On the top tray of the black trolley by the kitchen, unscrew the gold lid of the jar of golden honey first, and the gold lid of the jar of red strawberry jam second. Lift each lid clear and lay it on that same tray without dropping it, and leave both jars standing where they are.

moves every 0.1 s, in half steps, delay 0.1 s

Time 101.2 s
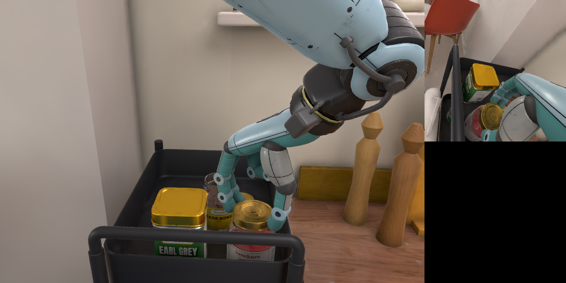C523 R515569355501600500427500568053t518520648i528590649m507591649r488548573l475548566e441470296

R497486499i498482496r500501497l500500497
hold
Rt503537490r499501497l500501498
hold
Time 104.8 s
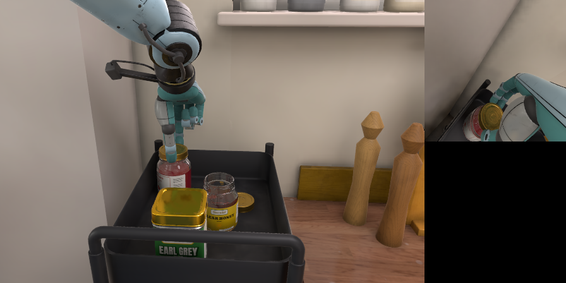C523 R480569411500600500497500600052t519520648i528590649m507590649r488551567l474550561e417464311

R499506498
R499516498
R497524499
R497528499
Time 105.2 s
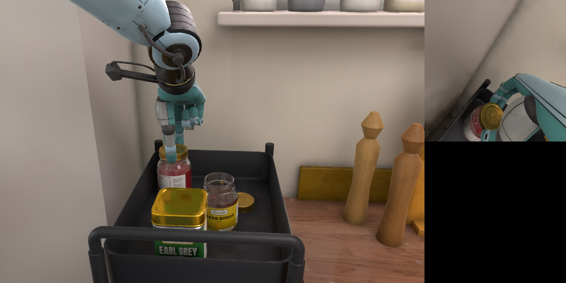C523 R480570411501600500497500600052t519520648i528590649m507591649r488551567l474550561e417464311

R496528498498498501500
R496524498498492501500
R496522498498482501500
R496522498498472501500
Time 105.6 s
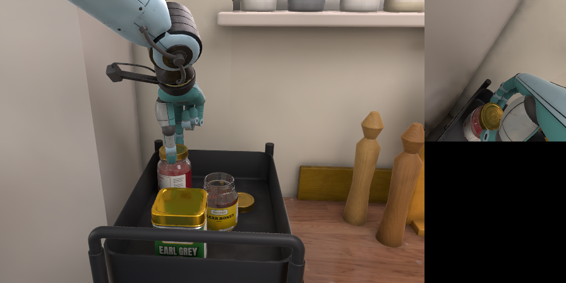C523 R480570411501600500494500600052t519520648i528590649m507590649r488551567l474550561e417464311

R498522497498456501500
R498522497498438501500
R498520497498424501500
R498522497498418501500
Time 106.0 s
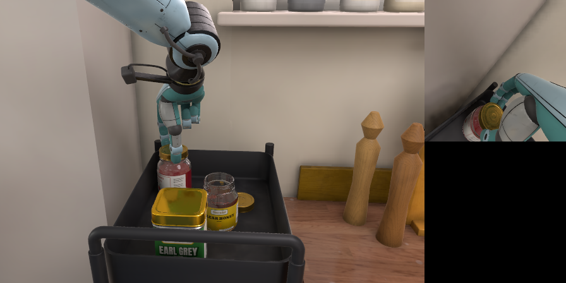C523 R480570411502600500466501594052t520520648i528590649m507590649r488551567l474550561e422467313

R498522497498418504500
R498522497498418504500
R498522497497418502500
R498522497497416502500
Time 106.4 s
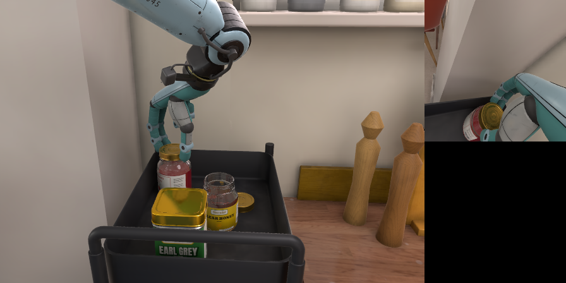C523 R480570411502600501425501566052t520520648i528590649m507590649r488551567l474550561e430475321

R498522497497416502500
R498522497497418502500
R499520498497418502500
R497520499496418501500
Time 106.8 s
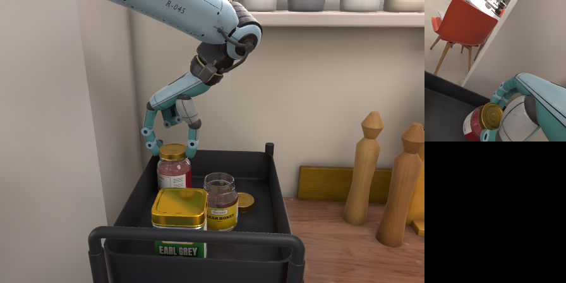C523 R480570411501600502402501522052t520520648i528590649m507590648r488551567l474550561e436484331

R499522498496416501500
R499522498497418499500
R499520498497424502500
R499520498496438501500
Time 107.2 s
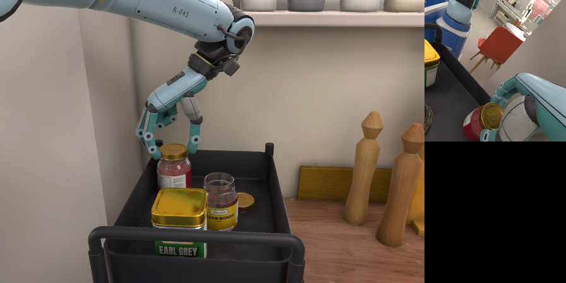C523 R480570411501600502404502472052t520520648i528590649m507590648r488551567l474550561e438493340

R497520499496458501500
R497520499497478499500
hold
hold
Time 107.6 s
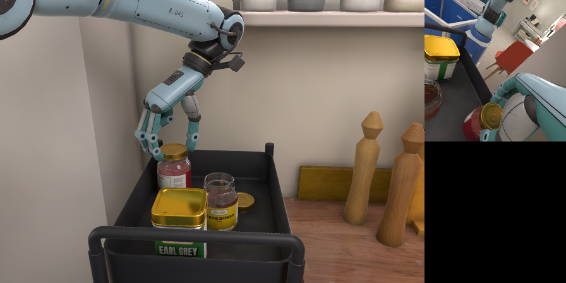C523 R480570411501600501414501450052t520520648i528590649m507590648r488551567l474550561e437496345

R499520498
hold
R499514498
R499506498
R499504498t500520497i499491499m500491498
Rt501500500i500499500m500499500
Rt500499500i500501500m500501500
hold
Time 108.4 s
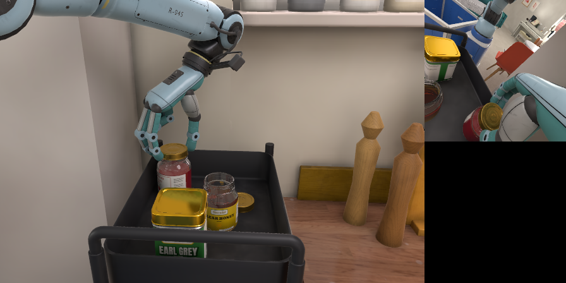C523 R479570411501600501414501449055t520518648i528591649m507590649r488551567l474550561e437496345

R497504499t500501500i500501500
Rt500499500m500501500
Rt500496500i500505500m500504500r500500501
Rt499495500i500507500m500507500r500500504l500499502
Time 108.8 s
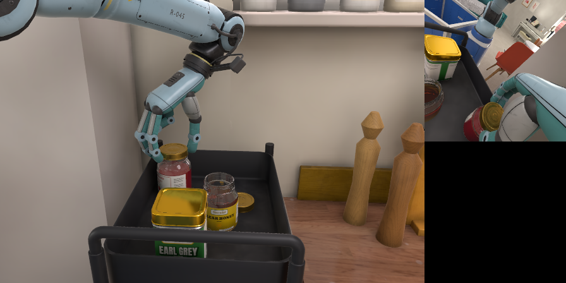C523 R480570411500600501414500449058t520517648i528592649m507593649r488551567l474550561e436496345

Rt498498500i500505500r500499505l501498506
Ri500501500m501501500r500497508l500498504
R492490498500502500500t499501500i500499500l501498506
R492480498500506500500r500500502l501499505
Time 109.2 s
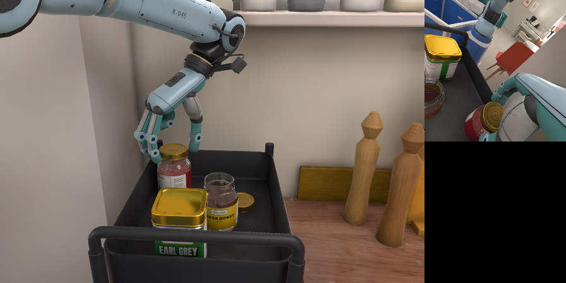C523 R480570411500600501414500449066t518514648i528598649m508598649r488549574l474547566e435495345

R493472500500516500500r500500502
R494470499499530498500r500500502l500500502
R496478501500552500500
R497488499502576499500r500499502
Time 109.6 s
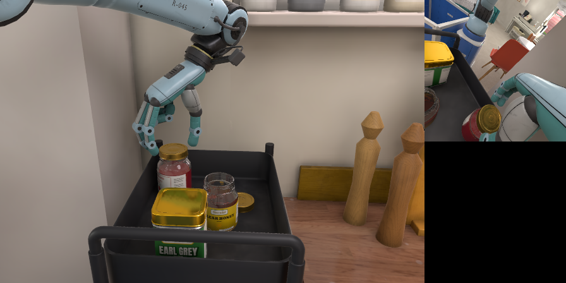C523 R480566411501600500408501460065t518514648i528597649m508597649r488549577l475546571e435492343

R499498498500594500500
R502498499500602500500
R500500500501606502500
R500498500503606501500
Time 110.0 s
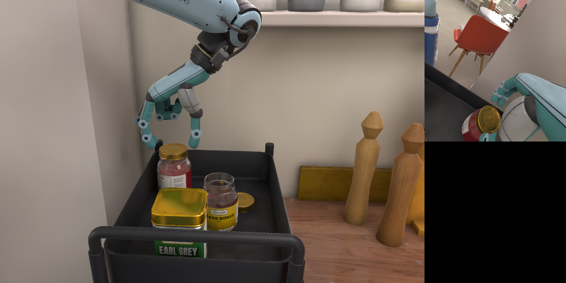C523 R479565411501600499401501516065t518514648i528597649m508597649r488548579l474546571e435485334

R497498499502606499500
R494498499503606498500
R494498499503606498500
R496498498503606498500
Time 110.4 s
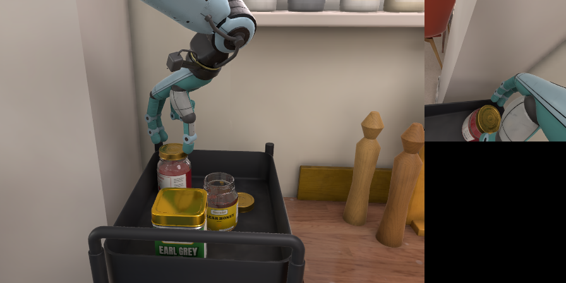C523 R480565411500600499432501573065t518514648i528597649m508597649r488548579l474546571e429473321

R497498499501596497500
R497500499501580497500
R501500502502554499500
R507502500502528499500
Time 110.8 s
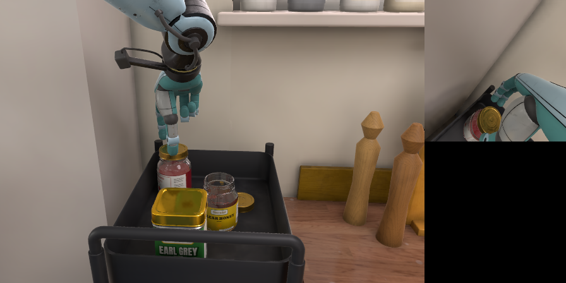C523 R478565410500600499481501598065t518514648i528597649m508597649r488548579l474546571e418464311

hold
hold
R498500501
hold
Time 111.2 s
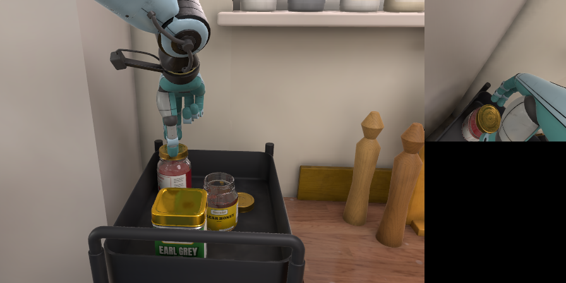C523 R480565411500600499489501599065t518514648i528597649m508597649r488548579l474546571e417463310

hold
hold
R503502501
hold
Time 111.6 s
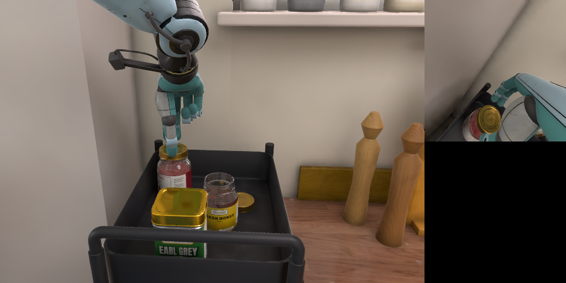C523 R479565411500600499489501599065t518514648i528597649m508597649r488548579l474546571e418463310

R500500500
hold
hold
R500508500t500502500i500499500
R501516502t500507500i500497500m500497500r500500499l501500499
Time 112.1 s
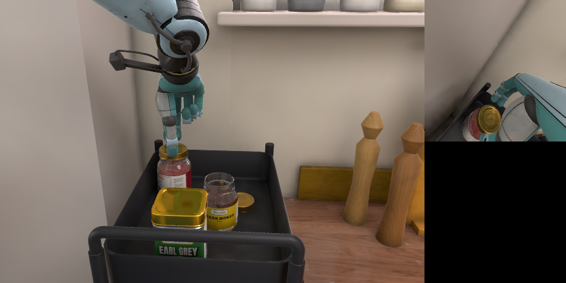C523 R480565411500600499489501599065t518514648i528597649m508597649r488548579l474546571e418464311

R501522502t500502500i500499500m500499500r499500500l501500500
R501518502502500499500t499499500
R501512502
hold
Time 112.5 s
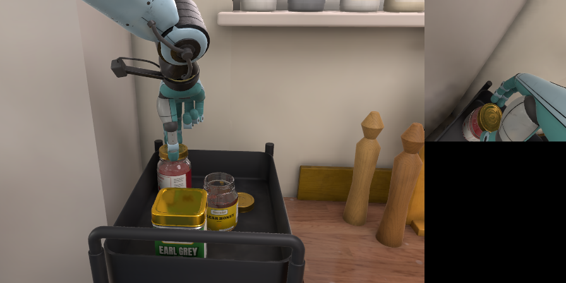C523 R480569411500600499489501599061t518517648i528596649m508596649r488547578l475546571e419465311

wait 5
R499498498
hold
hold
Rt500503500i500497500m500497500
Rt500505500i500495500m500495500
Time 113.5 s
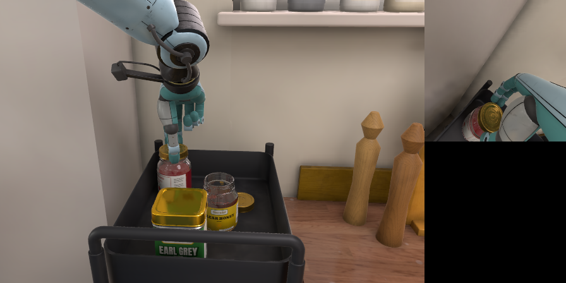C523 R480569411501600500489500599062t518516648i528596649m508596649r488547579l475546571e419465311

hold
Rt500499500i500499500m500496500
Rt501507500i500497500m500498500
Rt502521497i499490499m499492498r500501497l500501498
Rt503534492i499484497m499486496r501500496l501500497
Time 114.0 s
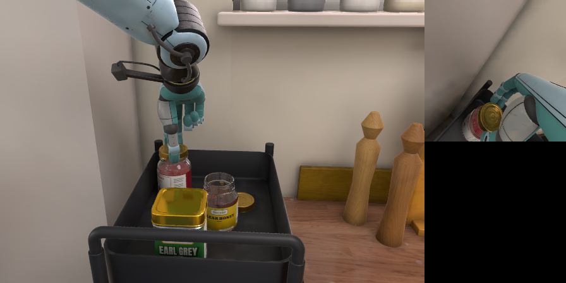C523 R480569411501600500489500599056t518518648i528592649m508592649r488547578l475546571e419465311

Rt503536490i499482496m499484495l501500497
R500498500t503537490i498479496m500482495r500500497l501501497
Rt502536490m500481495r500500497l501501497
Rr500500497l500500497
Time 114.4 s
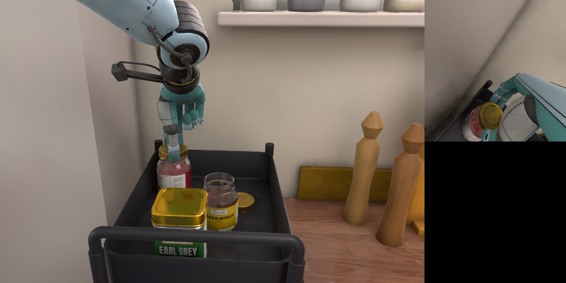C523 R480569411501600500489500599052t518521648i529592649m507591649r488548574l475547566e419465311

Rm500482495r500501497l500500497
Rr500501497l500500497
Rr500501497
R500504500r499501497l500501498
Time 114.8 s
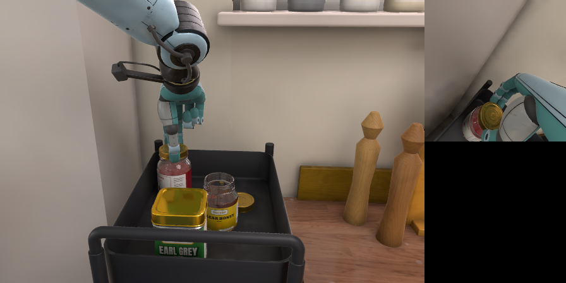C523 R480569411501600500489500599052t517521648i529591649m507590649r489548570l475548563e419465311

R500516500
R500528500
R499538498r500502499l500501499
R498538497498496501500
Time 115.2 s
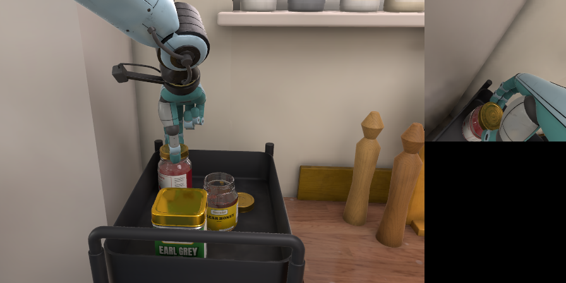C523 R480570411501600501489499599052t517520648i529590649m507589648r488549568l474549561e419465312

R498532497498492501500
R498530497497482502500
R496528498497470502500
R496528498497452502500
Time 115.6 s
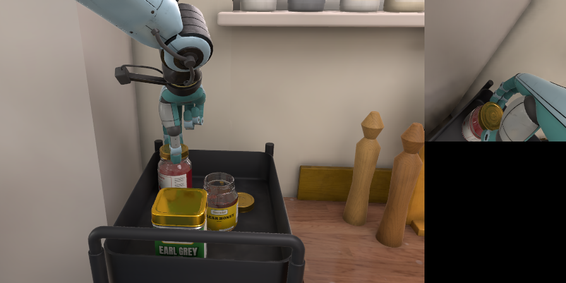C523 R480570411501600501482499598052t518520648i529590649m507589648r488551567l474549560e420466312

R498526497498432501500
R498528497498418501500
R498528497497410502500
R498526497497410502500
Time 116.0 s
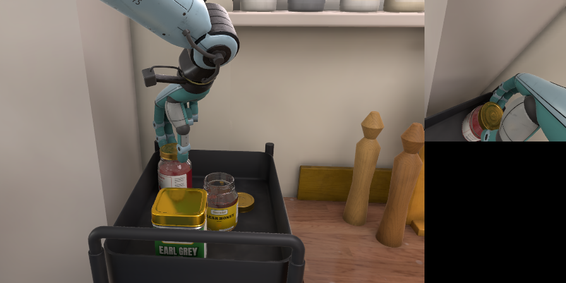C523 R480570412501600502439499579052t518520648i529590649m507589648r488551567l474549560e429474319

R498526497496410501500
R498528497496410501500
R499528496496408501500
R501528497496408501500
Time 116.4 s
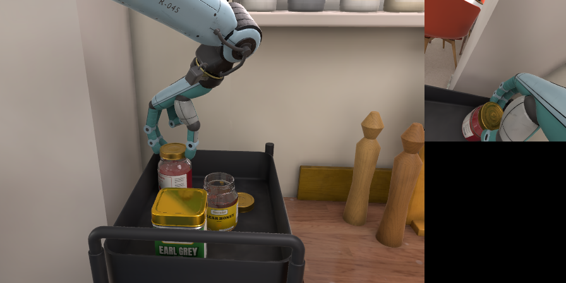C523 R480570412501600502409500541052t518520648i528590649m507589648r488551567l474549560e435481327

R501526497496410501500
R501526497496410501500
R499526498496410501500
R499526498496418501500
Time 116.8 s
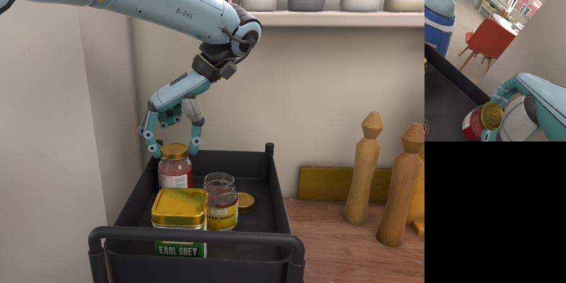C523 R480570411500600502401500487052t518520648i528590649m507589648r488551567l474549560e439491338

R499526498496432498500
R499526498496454498500
hold
R500526500497490499500
